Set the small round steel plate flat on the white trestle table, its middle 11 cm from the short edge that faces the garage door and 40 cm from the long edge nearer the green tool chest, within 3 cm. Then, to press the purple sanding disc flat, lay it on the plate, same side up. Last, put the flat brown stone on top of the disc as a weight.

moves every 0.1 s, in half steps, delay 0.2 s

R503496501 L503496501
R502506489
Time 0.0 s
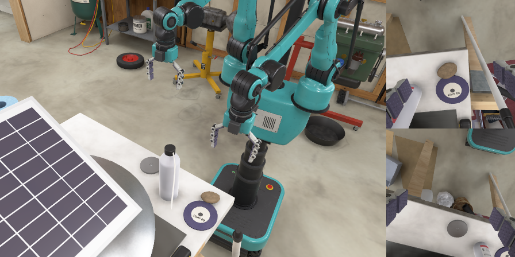C539 R484651508500600500589500454116e561549569 L545663427500600500589500454116e613562499

R499520470500502500500
R495540444500506500500
R490556420500508500500
R488568404500510500500
R489574393500508500500
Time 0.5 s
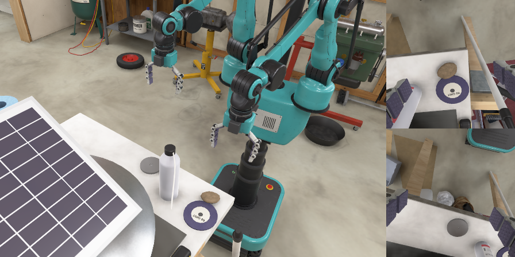C539 R484655502500600500588500453116e558549566 L545663428500600500589500454116e613562499

R488578391498510501500
R490578390498510501500
R489578393498510501500
R488578391498508501500
R488578391498508501500
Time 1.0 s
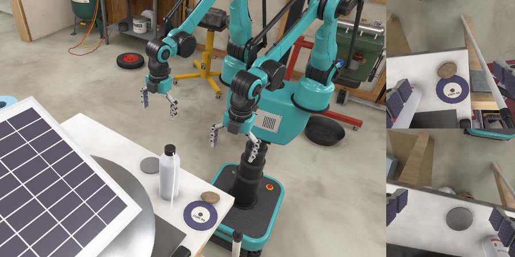C539 R480671481500600501585500447116e544555549 L545663427500600500589500454116e613562499

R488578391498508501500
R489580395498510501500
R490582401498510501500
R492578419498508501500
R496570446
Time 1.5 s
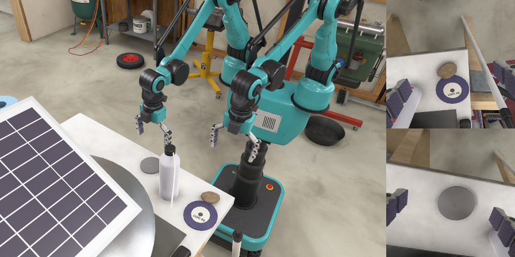C539 R477687460500600500581500442116e533568531 L545663427500600500589500454116e613562499

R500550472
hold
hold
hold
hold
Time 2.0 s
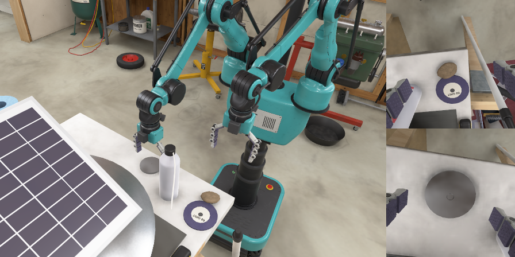C539 R476699451500600500579500439116e528579520 L545663427500600500589500454116e614562499

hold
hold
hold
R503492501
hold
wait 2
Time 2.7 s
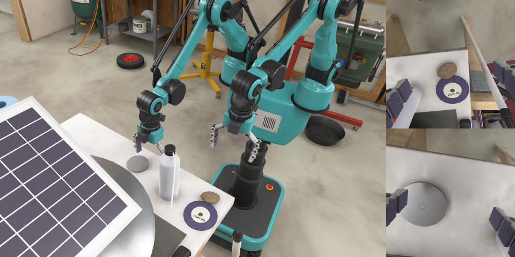C539 R476699451500600500580500439116e528579520 L545663427500600500589500454116e613562499

hold
R475496503
R451496506
R432496507 L503498501
R432498507
R450496504
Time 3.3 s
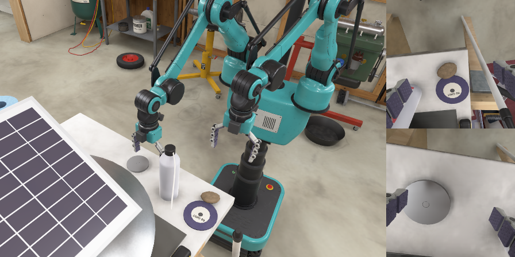C539 R473698451500600500580500439116e527580520 L545663427500600500589500454116e613562499

hold
hold
hold
hold
hold
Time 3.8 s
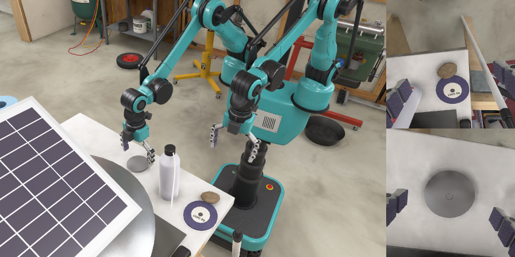C539 R464699452500600500580500439116e522583521 L545664427500600500589500454116e613562499

R501512502500500500491
R501524502500500500484
R501532502
R500530500
R503520501
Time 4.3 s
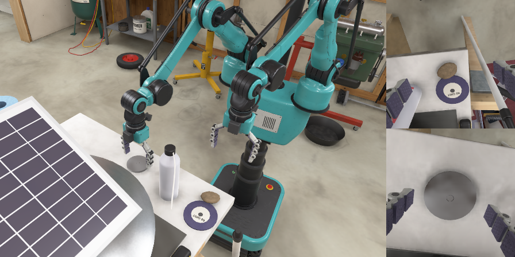C539 R464700452500600500579500439105e522584520 L545663427500600500589500454116e613562499

hold
hold
R503496501500500500471
hold
hold
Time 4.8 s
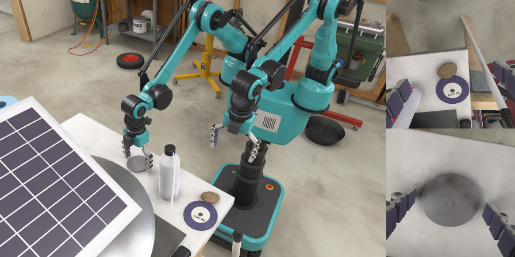C539 R464705452500600500579500439100e521586519 L545663427500600500589500454116e613562499

hold
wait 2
R503494501
R503484501
R503472501
R503464501
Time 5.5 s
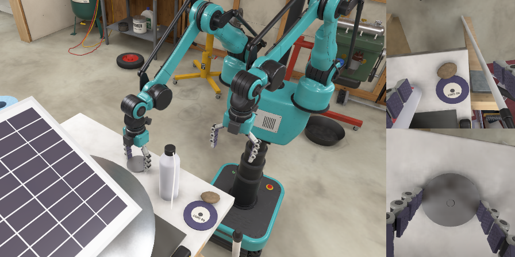C539 R463705452500600500579500439082e520586519 L545664427500600500589500454116e613562499

R503464501
R503470501
R503480501
hold
hold
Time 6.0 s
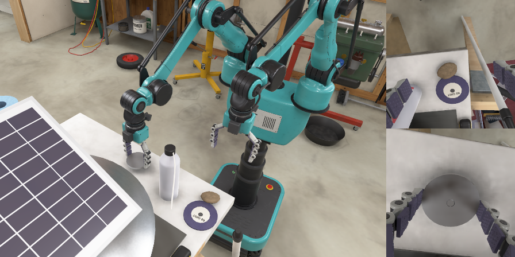C539 R463700452500600500579500439082e522584520 L545663427500600500589500454116e614562499

hold
R481494496 L493512488495504504500
R462498491 L483530472491506505500
R450508487 L469554452485512510500
R454522488 L457572437482514514500
R469526493 L449582430478518515500
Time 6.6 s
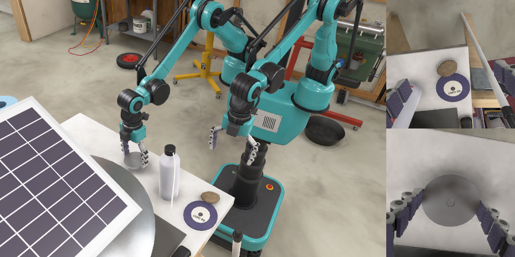C539 R460699451500600500580500439082e521585520 L543666425498600498588500452116e613563498

R487522499 L448586426476518516500
R498512501 L447586424474518516500
R503506501501500502519 L447588424475518518500
L448588428475518518500
L453588434478516515500
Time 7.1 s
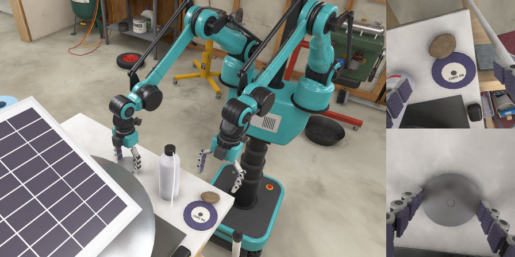C539 R455705450500600500579500439082e517591518 L532683411488598484581501442116e605572490

R503498501500500500500 L463576448483512511500
L474560465
L486536482
hold
hold
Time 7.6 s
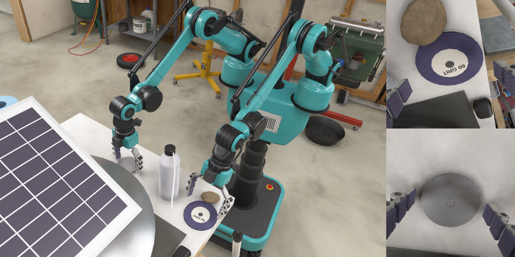C539 R455705450500600500579500439101e517592518 L524699400478594474576500435116e598584481

hold
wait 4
L504494500
hold
L504494500
hold
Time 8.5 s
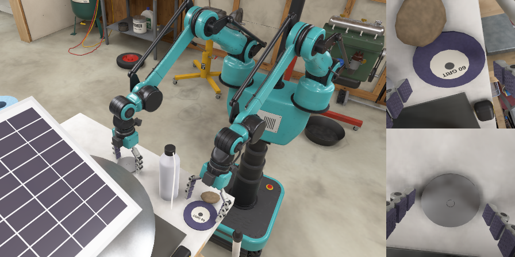C539 R455705450500600500579500439101e517592518 L523701399478594474576500435116e597586480

hold
R501468504 L499508498
R498442511 L496520495
R483420539 L495526493
R467414569500500500507 L496524495
R451418596 L497520497
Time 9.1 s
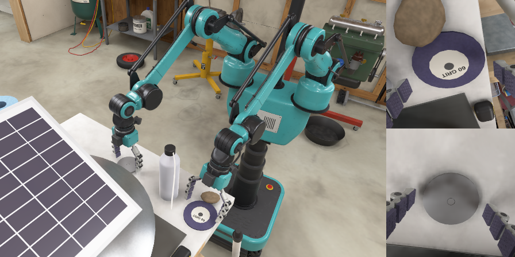C539 R454702450500600500579500439101e517590519 L523702399478594474576500435116e597587480

R445422612 L497516497500500500486
R442428617 L499510498
R440430617500500500509
R442432617
R443434614
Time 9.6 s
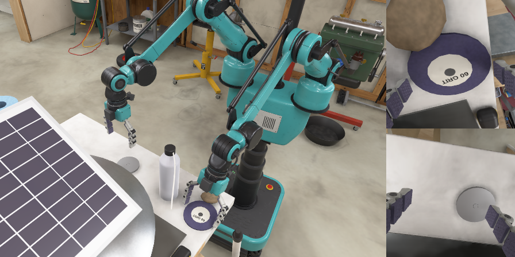C539 R446687467500600500580500439108e517579530 L522706398478594474576500435113e595591478

R452444598
R463454576
R479472547
hold
hold
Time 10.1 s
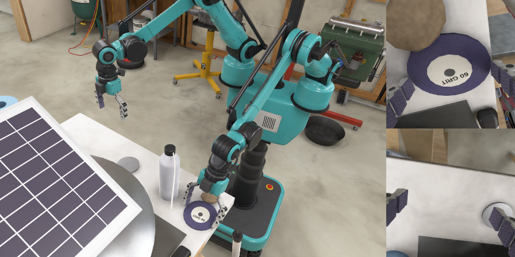C539 R435675488501600499580499439116e517572542 L522706398478594474576500435110e595591478

L503500497500500500490
L500498489
L497492482
R502496499 L495478481
L496460484
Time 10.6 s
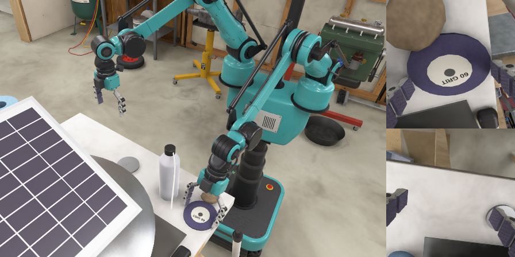C539 R433674491500600500580500439116e517571543 L522706398478594474576500435110e595591477

L498446490
L502442495
L503456497
hold
hold
